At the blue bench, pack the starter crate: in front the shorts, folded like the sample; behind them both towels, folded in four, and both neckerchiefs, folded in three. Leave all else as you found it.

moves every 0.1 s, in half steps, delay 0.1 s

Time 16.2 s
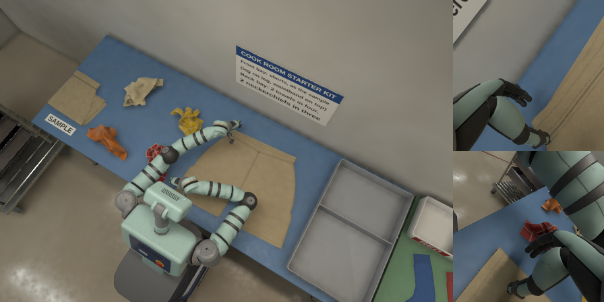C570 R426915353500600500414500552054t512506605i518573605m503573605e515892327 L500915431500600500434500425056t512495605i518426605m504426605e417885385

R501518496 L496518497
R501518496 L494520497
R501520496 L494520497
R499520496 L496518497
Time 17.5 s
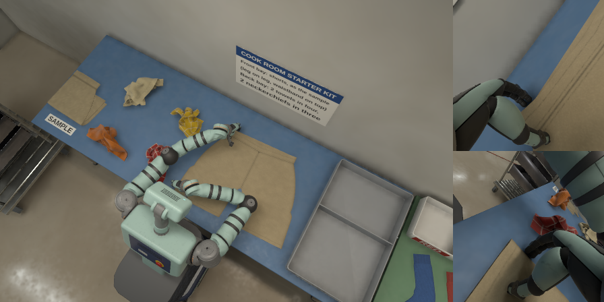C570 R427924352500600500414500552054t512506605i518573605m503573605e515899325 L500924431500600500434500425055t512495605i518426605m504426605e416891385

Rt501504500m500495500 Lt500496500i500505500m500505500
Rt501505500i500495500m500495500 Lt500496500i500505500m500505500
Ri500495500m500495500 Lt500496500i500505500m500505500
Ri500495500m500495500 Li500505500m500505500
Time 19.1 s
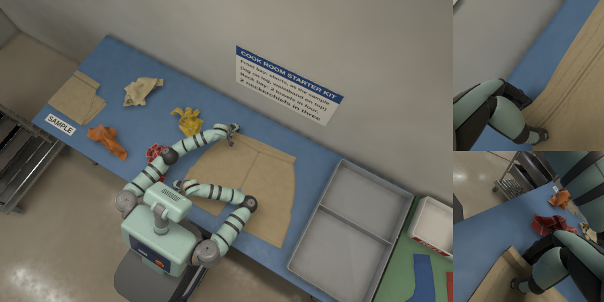C570 R427924352501600500414501552023t511514605i518549606m504550606e516899325 L500924431500600500434500425028t512490605i518449606m504449605e416891385

Rt502508500i500493500m500494500 Li500507500m500505500
Rt502509500i500493499m500494500 Li500508499m500505500
Rt502504499i500493498m500493499 Li500508498m500506500
Rt502513498i499494498m500496498 Lm500506500
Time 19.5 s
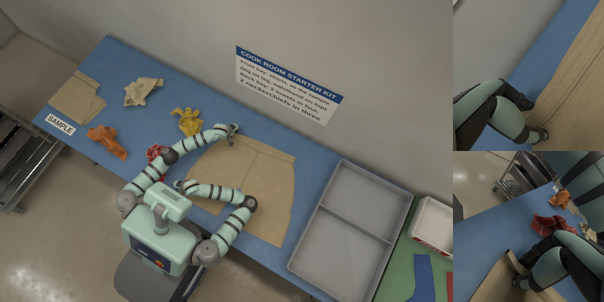C570 R427924352501600500414501552012t511517605i518542605m504542606e516899325 L500924431500600500434500425021t512490605i518458606m504456606e416891385

Rt504526492i498487493m501493495 Lm500506500
Rt505538485i497480489m501490493 Lt501480497i499508497m500504497
Rt506536483i497481488m501489493 Lt503466491i497515492m501508494
Lt504457484i496520487m501511492
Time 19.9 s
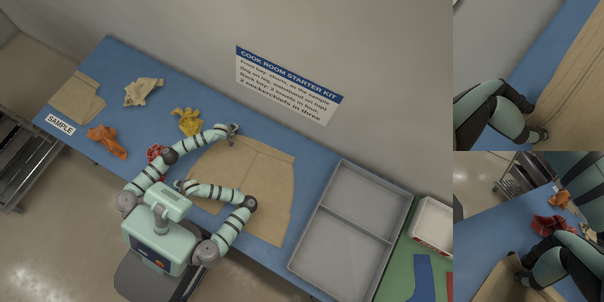C570 R427924352501600500414501552002t511524604i517536603m504539604e516899325 L500924431500600500434500425013t513488605i518464603m504462605e416891385

Rt506536482i497480487m501488493 Lt504464485i497516489m501510495
Rt506537482m502487493 L496500497t504465485
R500500498
Lt504465484
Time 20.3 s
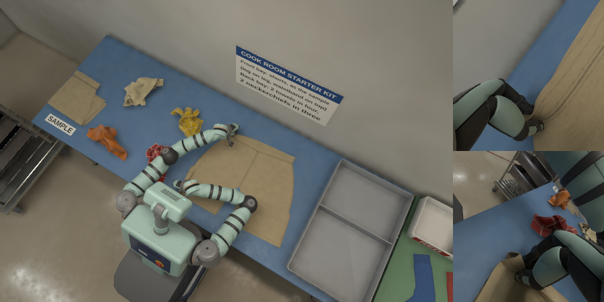C570 R427924352500600500414500552001t511524604i517536603m503539605e516899325 L500924431500600500434500425000t513478604i517465603m504466603e416891385

Rt506537482 Lt504465483m501508495
R500502498 L494502497
Lt503465483
hold
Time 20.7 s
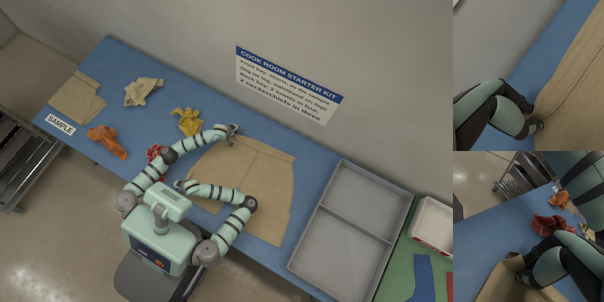C570 R427924352500600500414500552001t511525604i517537604m503539605e516899325 L499924431500600500434500425000t514477604i517464603m504466603e415891386

hold
R501502496 L496502497t504464483
Re501516494
L494502497
R500502498
hold
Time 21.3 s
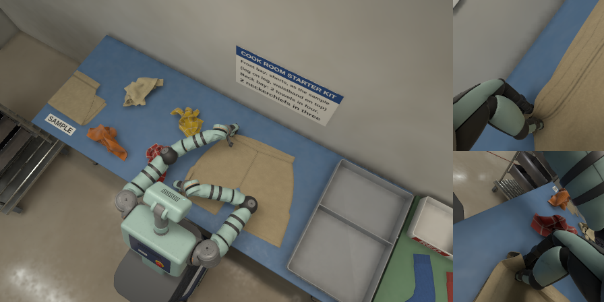C570 R427924352500600500414500552001t511525604i517537604m503539605e516900324 L499924430500600500434500425000t514477604i517464603m504466603e415891386

R500502498 L496502497
hold
R501502496 L494502497i496520487
hold
R500502498
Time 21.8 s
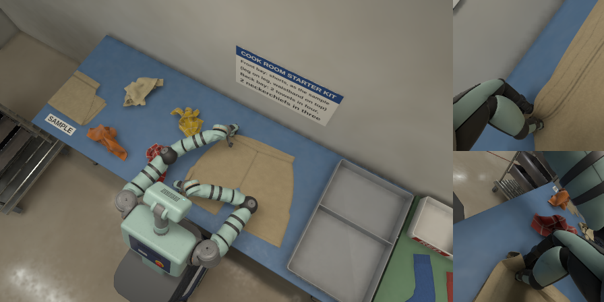C570 R428924351500600500414500552001t511525604i517537604m503539605e516900324 L499924430500600500434500425000t514476604i517464603m504466603e414892386

L496502497
R500502498
hold
Rt506537482
R500502498
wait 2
R500492498 L496498497
R502482498 L496492497500500498500
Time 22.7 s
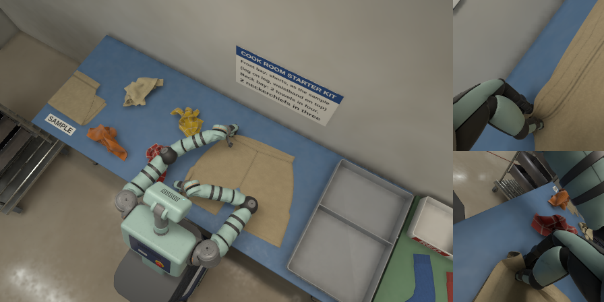C570 R428924351500600500414500552001t511525604i517537604m503539605e516900324 L499924430500600500434500425000t514476604i518464603m504466603e414892386

R505468497m502487492 L499484496503500496500
R505456495 L499478496505500497500
R507452493 L499474496
R509452493 L499474494503500496500
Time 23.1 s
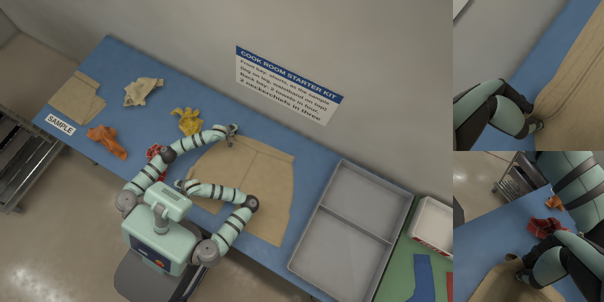C570 R429918351500600500414500552001t511525604i517537604m503539605e517895325 L499922430502600502434502425000t514476604i518464603m504466603e413892387

R511454494 L499478494503500496500
R511456494 L499480496504500499500
R511458494 L501478496504500499500
R513458494e509484493 L501480494503500496500
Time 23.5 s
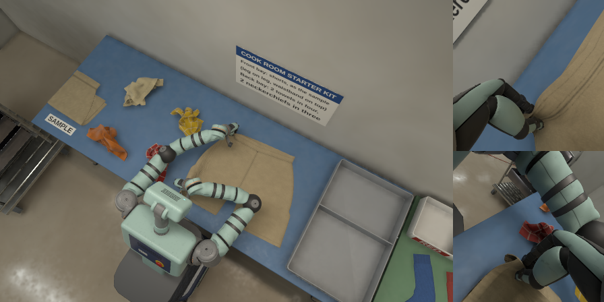C570 R432908350500600500414500552001t511525604i517537604m503539605e520886324 L499917430503600504434506425000t514476604i518464603m504466603e413890388

R513460492e511486492 L501480494503500496500
R513462492 L501482496503500496500
R513462492 L501480494503500496500
R516464490500502500500 L501482494503500496500
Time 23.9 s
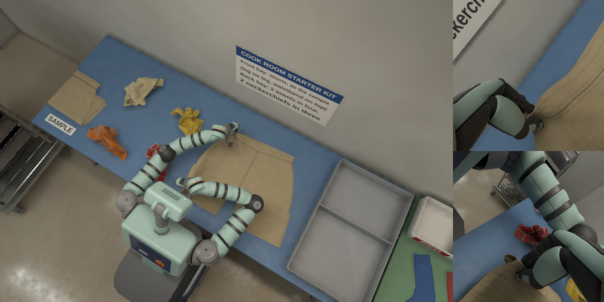C570 R435900349500600500414500552001t511525604i517537604m503539605e522881322 L500914429506600506435509425000t514476604i518464603m504466603e412889388

R518464489 L501482494505500497500
R520464489500504500500 L503484494
R522464489 L503484494502500498500
R524466488500502500500 L503484494503500496500e502488498
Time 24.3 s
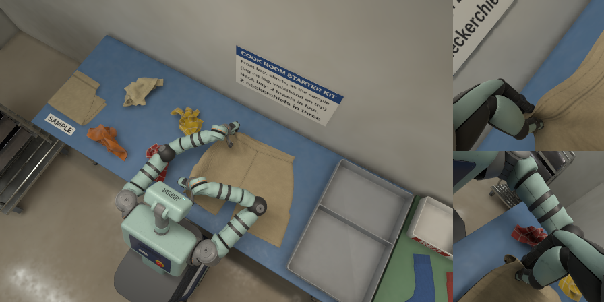C570 R440891346500600500416500554001t511525604i517537604m503539605e526874316 L502910428508599509435512425000t514476604i518464603m504466603e413888388

R524466488500504500500 L503484494505500497500
R526466486 L503484492505500497500i496520487
R528468486 L503486492
R529470484500502500500 L505486495503500496500
